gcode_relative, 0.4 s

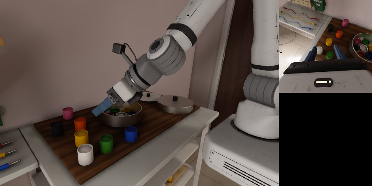R 354 460 184, 65 37 -67, 55 -83 7, 60. Camera -18 668 357, 70 -65 -30, -67 -74 4

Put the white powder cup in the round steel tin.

G91 G1 X33.0 Y36.5 Z-58.0 A1.7 B5.3 C-3.2 S60.2
